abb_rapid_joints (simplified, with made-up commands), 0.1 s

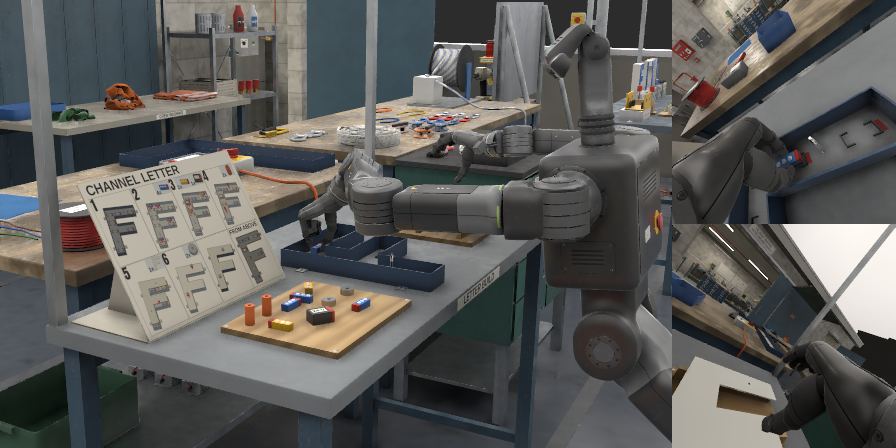R joints 68 88 -56 137 19 -70 80, 490 -395 159, 60 -22 -77, 72 -26 64, 86, tips 15 -4 124, 21 98 125, 4 97 125, -12 98 122, -28 98 106. L joints 92 9 -84 69 49 -76 70, 651 -9 14, 2 -3 -100, -99 -11 -1, 3, tips 14 -35 124, 16 -60 125, 7 -45 63, -10 -43 56, -22 -42 51. Torso joints 211. Base. Camera -293 1635 566, 46 -85 -25, -88 -48 1
T_ROB_R: MoveAbsJ [68.1,88.0,-55.7,136.6,18.7,-70.2,80.3], v10, fine, tool0;
T_ROB_R: g_MoveTo 86.3;
T_ROB_R: Set_thumb [15.0,-3.8,124.2];
T_ROB_R: Set_index [21.0,97.6,125.3];
T_ROB_R: Set_middle [4.1,97.2,125.3];
T_ROB_R: Set_ring [-12.4,98.0,121.6];
T_ROB_R: Set_little [-28.2,98.0,105.6];
T_ROB_L: MoveAbsJ [92.1,8.5,-84.5,68.6,49.2,-76.4,69.9], v10, fine, tool0;
T_ROB_L: g_MoveTo 2.9;
T_ROB_L: Set_thumb [14.3,-34.7,123.7];
T_ROB_L: Set_index [15.8,-60.5,124.7];
T_ROB_L: Set_middle [6.8,-44.7,63.0];
T_ROB_L: Set_ring [-9.8,-42.6,56.1];
T_ROB_L: Set_little [-22.1,-42.0,50.9];
Set_torso [210.7];
Set_base [0.0,0.0,0.0];

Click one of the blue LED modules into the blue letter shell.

T_ROB_R: g_MoveTo 86.5;
T_ROB_R: Set_thumb [15.2,-4.1,123.9];
T_ROB_R: Set_index [20.9,97.4,124.9];
T_ROB_R: Set_middle [4.1,97.0,125.3];
T_ROB_R: Set_ring [-12.5,98.4,121.7];
T_ROB_R: Set_little [-28.2,97.8,105.7];
T_ROB_L: MoveAbsJ [92.3,8.4,-84.3,68.6,49.3,-76.6,69.9], v20, fine, tool0;
T_ROB_L: g_MoveTo 0.0;
T_ROB_L: Set_thumb [16.2,-46.9,120.0];
T_ROB_L: Set_index [17.6,-48.9,120.6];
T_ROB_L: Set_middle [6.8,-44.7,62.9];
T_ROB_L: Set_ring [-9.9,-42.4,56.2];
T_ROB_L: Set_little [-21.4,-41.2,51.4];
